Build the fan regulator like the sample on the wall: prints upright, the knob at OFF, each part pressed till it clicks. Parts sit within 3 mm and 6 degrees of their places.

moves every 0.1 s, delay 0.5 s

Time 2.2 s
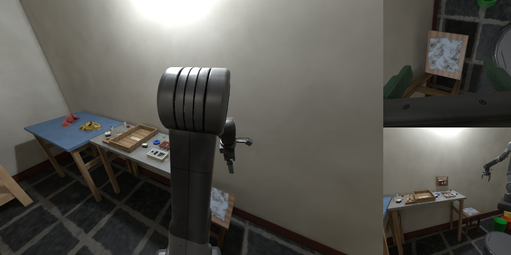C528 R551619382527595516478522405110e501515302

hold
B502502500
B506506500
R499500500 B511512500
B517519500
B522525500
B527531500
B532535500
B536539500
B539543500
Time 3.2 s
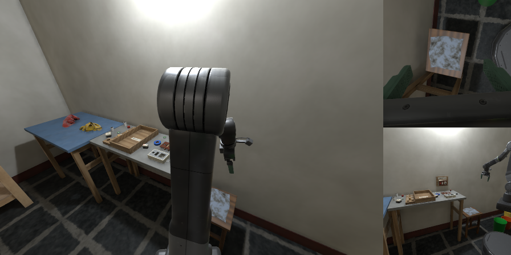C527 R551619382527595516478522405110e501515303

B541547500
B543549500
B545550500
B547551500
B547552500
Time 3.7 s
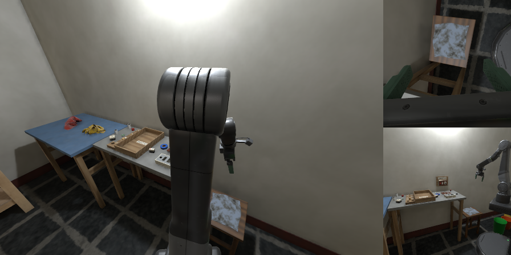C528 R551619382527595516479522405110e501515303

B546551500
B544549500
B542547500
R500499499 B539544500
B536541500
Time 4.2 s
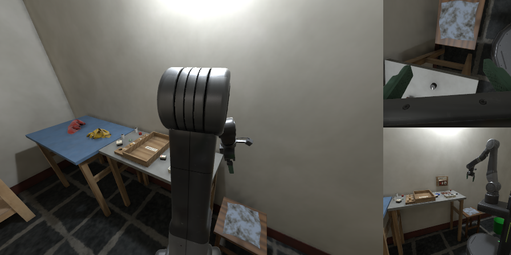C528 R551620382527595516479522405110e501515302

B533536500
B529531500
B523526500
B518521500
B513515500
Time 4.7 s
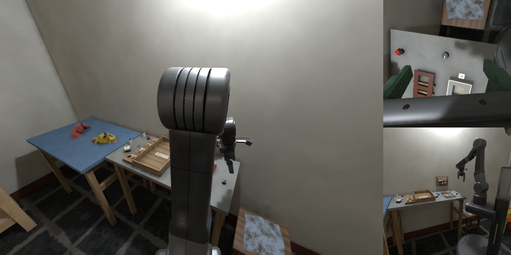C528 R551619382527595516479522405110e502515302

B507508500
hold
hold
hold
hold
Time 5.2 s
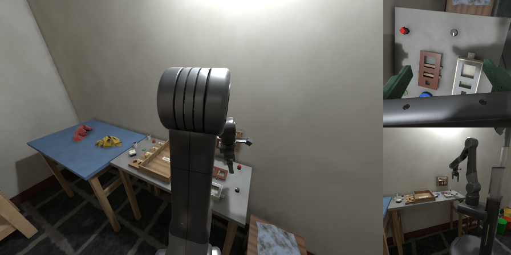C528 R551619382527595516479522405110e502515302

R491500504500496500460
R482500508499491500460
R473501513499487499460
R466502517498483499500
R463502519498481499500
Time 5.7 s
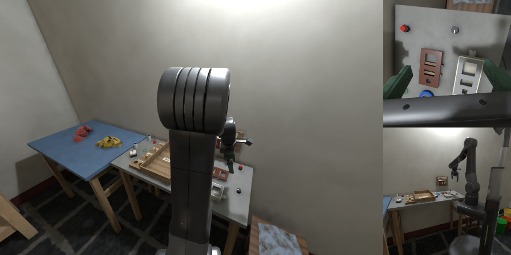C528 R551619382527595516479522405110e501515302

R462503519498481500474
R461504519498481500500
R461504520498481500500
R460505520499482499500
R460506520499482499500
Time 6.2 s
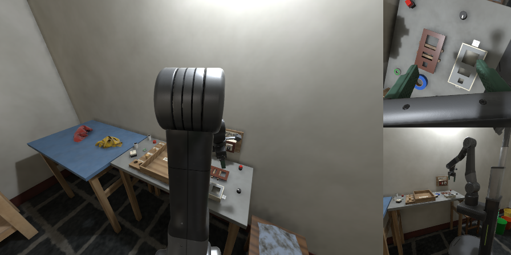C528 R536620390524595520505519402070e499515304

R459506520499481499500
R458506521499481499500
R457507521499481499500
R456508521499481499500
R455508521499481499500
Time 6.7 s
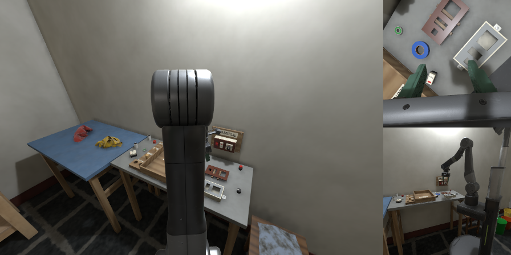C528 R514623401518595524539515409063e495516311

R454509522499481499500
R453510522500481499500
R453510522500482499500
R452510522500482499500
R452511523501482499500
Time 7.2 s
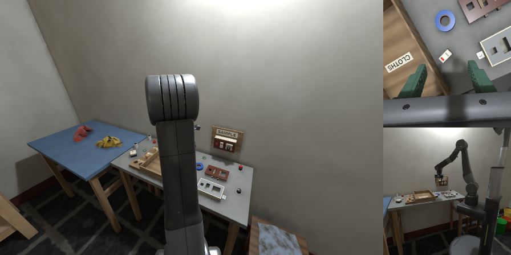C528 R490627412512596526570511429063e487520321

R452512523502482499500
R452512522502482500500
R452512522502483500500
R452512522503484499500
R451513522503484499500
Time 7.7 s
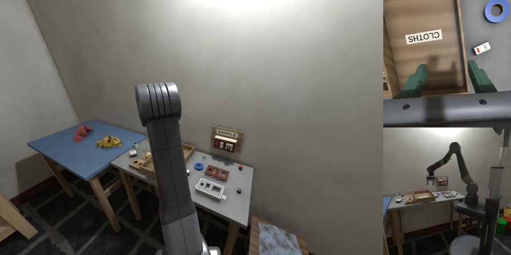C528 R463633425505596529590508458063e476527333

R452513522503484500500
R453514522504484500500
R452514522505484500500
R452514521505485500500
R453514521505486500500
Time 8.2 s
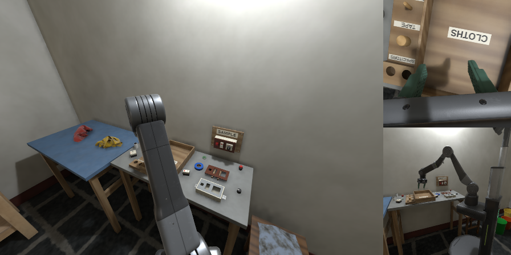C528 R436641438497594533599507489063e463538344

R453515522506486500500
R453515522506486500500
R453516522507486501500
R454516521508486501500
R463513517507489501500
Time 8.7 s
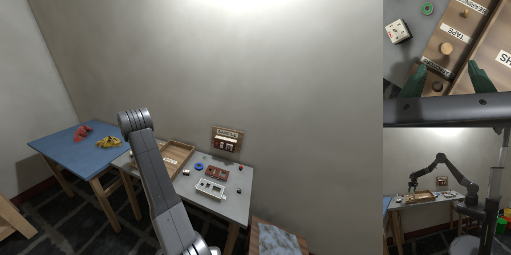C528 R409649450488592538598505519063e449553353

R472509513505492501500
R482505509504495501500
R489504505503497501500
R496501502
hold
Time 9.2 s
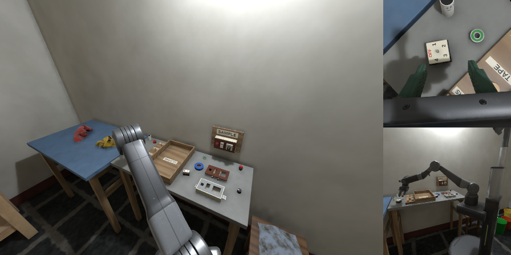C528 R384659461478587544590501543063e437572359

hold
hold
hold
hold
R501498499
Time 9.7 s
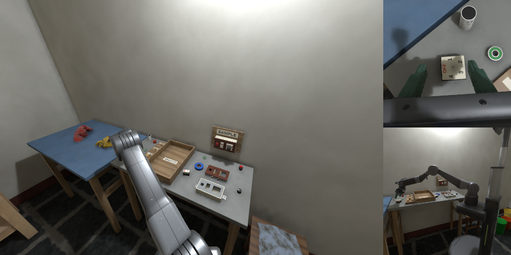C528 R378661464475585546588500548063e435578361

R502497499
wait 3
R502507502
R503514505
R504518505
R503516504
R501513501
